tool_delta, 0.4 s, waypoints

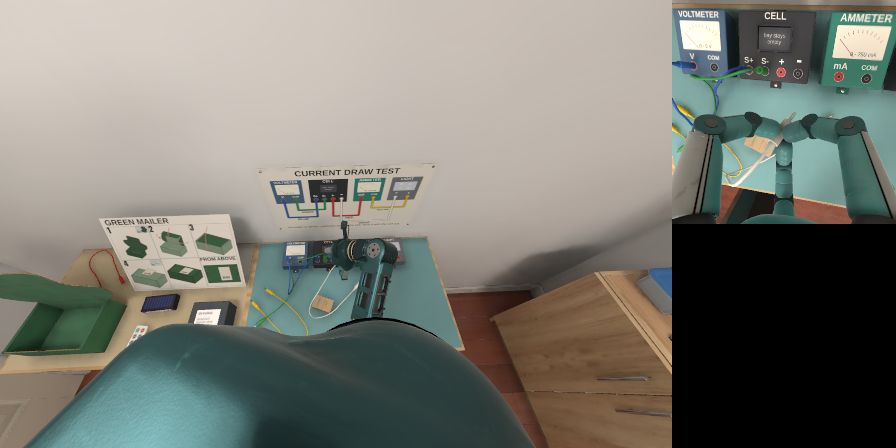R 14 709 343, -16 97 20, 90 23 -38, 7, tips 0 -13 136, 6 4 134, -13 8 135. Base. Head 31 54. Camera 847, 0 81 58, 100 0 0

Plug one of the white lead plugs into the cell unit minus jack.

R494506506525469544493t500509493i500499501m508492492 B500500500 E500500
